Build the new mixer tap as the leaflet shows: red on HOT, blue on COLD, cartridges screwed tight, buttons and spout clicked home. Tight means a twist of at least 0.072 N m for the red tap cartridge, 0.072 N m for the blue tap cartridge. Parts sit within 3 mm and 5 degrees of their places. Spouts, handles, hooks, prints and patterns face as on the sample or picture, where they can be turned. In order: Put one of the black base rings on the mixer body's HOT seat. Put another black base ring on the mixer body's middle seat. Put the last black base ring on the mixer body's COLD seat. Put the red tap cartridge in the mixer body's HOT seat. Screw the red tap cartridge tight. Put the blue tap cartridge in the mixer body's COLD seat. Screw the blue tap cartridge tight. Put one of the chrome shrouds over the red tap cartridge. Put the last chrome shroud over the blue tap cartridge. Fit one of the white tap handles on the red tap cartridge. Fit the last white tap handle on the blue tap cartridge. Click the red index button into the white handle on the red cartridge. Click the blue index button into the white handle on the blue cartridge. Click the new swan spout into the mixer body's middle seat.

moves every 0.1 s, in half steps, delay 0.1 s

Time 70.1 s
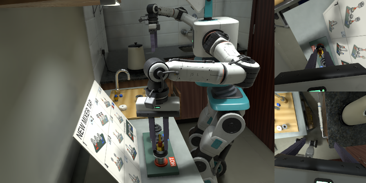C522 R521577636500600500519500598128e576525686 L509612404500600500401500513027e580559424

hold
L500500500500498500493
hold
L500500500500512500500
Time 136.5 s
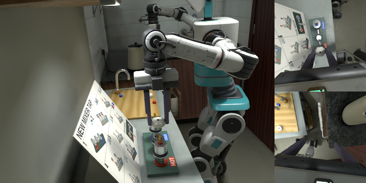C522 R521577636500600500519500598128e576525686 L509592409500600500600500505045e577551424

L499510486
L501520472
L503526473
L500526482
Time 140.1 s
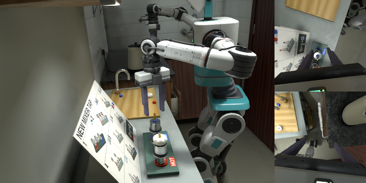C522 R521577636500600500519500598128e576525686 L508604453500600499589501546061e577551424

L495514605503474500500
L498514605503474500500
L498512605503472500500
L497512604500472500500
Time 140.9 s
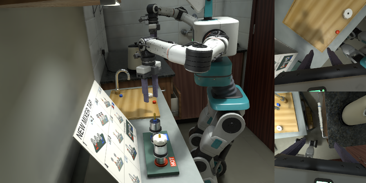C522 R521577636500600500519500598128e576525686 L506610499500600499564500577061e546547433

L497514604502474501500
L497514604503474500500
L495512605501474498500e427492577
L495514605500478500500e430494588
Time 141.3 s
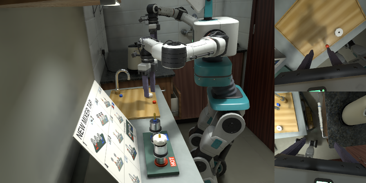C522 R521577636500600500519500598128e576525686 L506613522500600500548500588061e528546448

L497516604502480501500e442498587
L498522597503478500500
L497526585502476501500
L498526562502480501500
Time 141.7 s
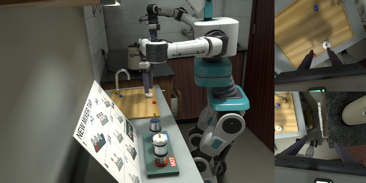C522 R521577636500600500519500598128e576526686 L505617544500600499532500595061e514546468

L499524534503486500500
L498520514
L499514504502498501500
hold
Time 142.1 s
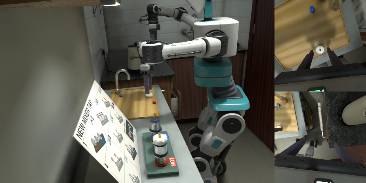C522 R521577636500600500519500598128e576525686 L504622551500600500524500597061e511549477

L501502498
hold
hold
hold
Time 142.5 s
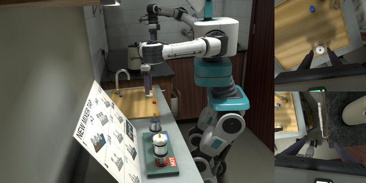C522 R521577636500600500519500598128e576526686 L505622551500600500524500597061e511549476

L500502500500506500500
L499506502500510500500
L499510502500514500500
L500512500500518500500
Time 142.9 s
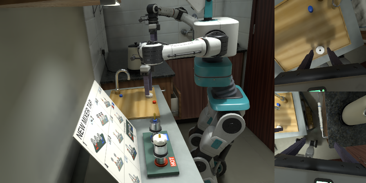C522 R521577636500600500519500598128e576526686 L504623551500600500529500596061e510549477

L498516499500518500500
L498520499500512500500
L500520500500506500500
L500516500
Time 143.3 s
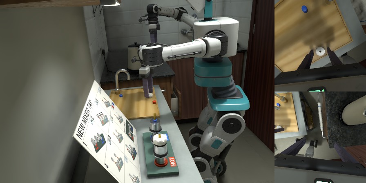C522 R521577636500600500519500598128e576526686 L504627551500600500539500592061e510551477

L500510500
hold
hold
L500500500500500500474
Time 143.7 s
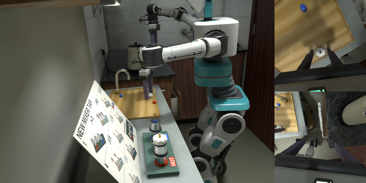C522 R521577636500600500519500598128e576526686 L504629551500600500540500592061e510552477

hold
hold
hold
hold
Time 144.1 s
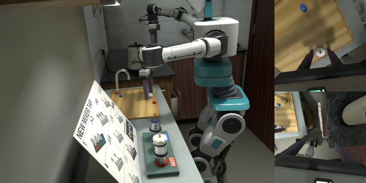C522 R521577636500600500519500598128e576526686 L504629551500600500540500592050e510552477

hold
L500496500
L500482497
L501466487500502500500
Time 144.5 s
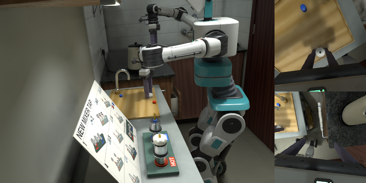C522 R521577636500600500519500598128e576526686 L504628551500600500540500592043e510552477

L500458460500506500500e515474462
L500456433500508500500e527470439
L499458414498508499500
L499460401498508499500
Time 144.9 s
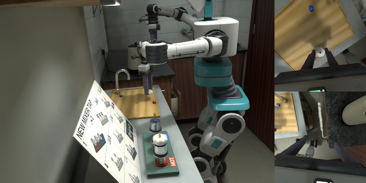C522 R522578636500600500519500598128e576525686 L504619541499600501544500590043e514547468

L498462397498508499500
L499468395498508499500
L499470395498508499500
L498468397499508502500e576496429
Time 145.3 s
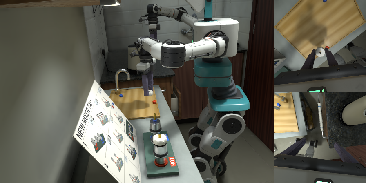C522 R521577636500600500519500598128e576526686 L504611518500600501549499587043e527546449

L501470397497508500500e575496439
L499470395498510499500
L498470397498510499500
L498468397497508500500
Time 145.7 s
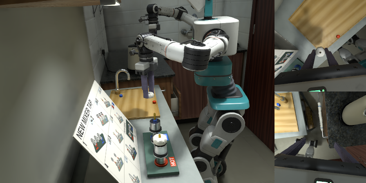C522 R521577636500600500519500598128e576525686 L504604495500600501555499583043e545546434

L499468395497508500500
L498468397500510500500
L498470397500508500500
L498470397497506500500
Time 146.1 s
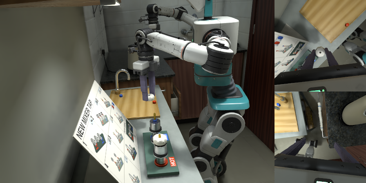C522 R521577636500600500519500598128e576525686 L503597472500600501561499579043e560547427

L498472400497508500500e536512489
L500478406497508500500e528512493
L498484424497508500500e520508496
L498492445497508500500e511502496
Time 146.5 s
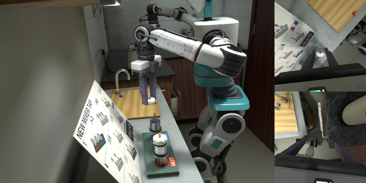C522 R521577636500600500519500598128e576525686 L503592450500600501565500576043e569549425

L500502470e507502498
L499508489e504502498
Le501502498
hold
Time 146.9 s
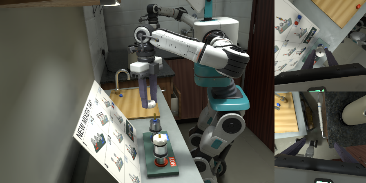C522 R521577636500600500519500598128e576526686 L503592445500600500567500574043e571550425

hold
L511510491
L519520482503502500500
L519524482
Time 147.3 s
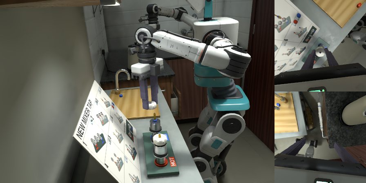C522 R521577636500600500519500598128e576526686 L505594443500600500567500574043e572550424

L513524488
L507522495
L501520498
L500524500
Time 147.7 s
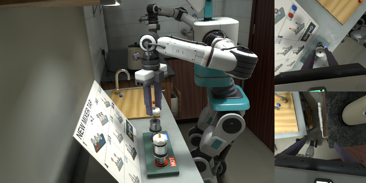C522 R521577636500600500519500598128e576526686 L507599441500600501568499574043e577551424

L500530500
Re500498500 L500534500e506508500
L500534500
L500532500
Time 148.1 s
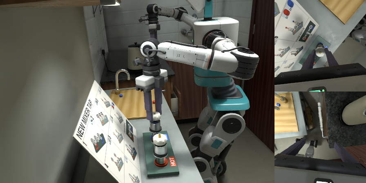C522 R521577636500600500519500598128e576525686 L507604441500600501568500574043e578552424

L500530500
L500528500
hold
hold
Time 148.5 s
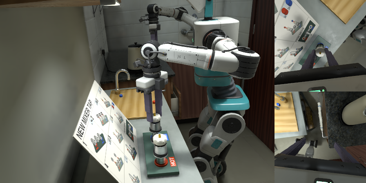C522 R522577637500600500519500598128e576525686 L507605441500600500568500574043e579552424

hold
L500516500
L500504500501500498515
L500502500
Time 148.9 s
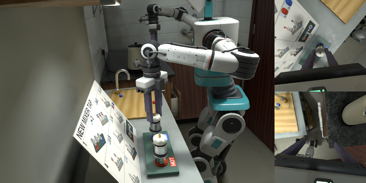C522 R522577636500600500519500598128e576525686 L507605441500600500568500574043e579552424

hold
hold
hold
hold
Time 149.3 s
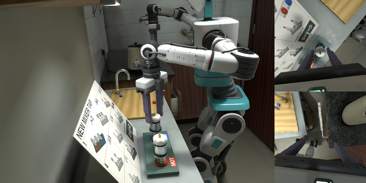C522 R521577636500600500519500598128e576525686 L507605441500600501568499574058e579552424

L499496502
L499480502
L499464507500500500477
L502460525500494500500
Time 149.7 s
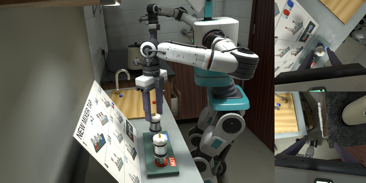C522 R521577636500600500519500598128e576525686 L507602441500600501568499574058e578552424

L503464545500488500500
L503482572500480500500
L505502595500472500500
L505518603500472500500
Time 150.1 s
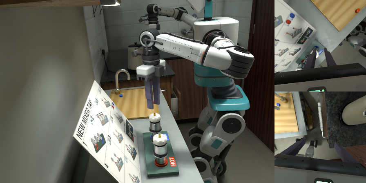C522 R521577636500600500519500598128e576525686 L508597454500600500558500581035e574551424

L504528605501476498500
L504532605501476498500
L505534603501474498500
L504536602503474500500
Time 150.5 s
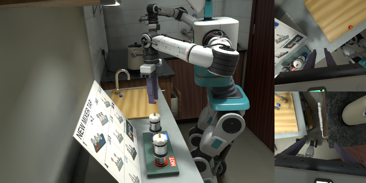C522 R521577636500600500519500598128e576525686 L509603477500600499542500591035e564549426

Re500500500 L504536602502474501500e430488529
L504534602500474500500e421488535
L504532602503474500500e419488546
L505536603503478500500e418496551
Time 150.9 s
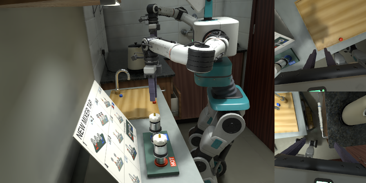C522 R521577636500600500519500598128e576525686 L509609496500600499525501597035e548547433

L505534600502480501500e416500565
L505536597503480500500
L501534586503478500500
L501528562502478501500
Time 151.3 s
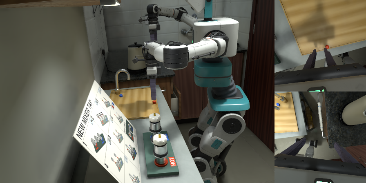C522 R521578636500600500519500598128e576526686 L511617519500600499509501600035e529547446

L502522537500482500500
L501514517501490498500
L499510504
L500506500
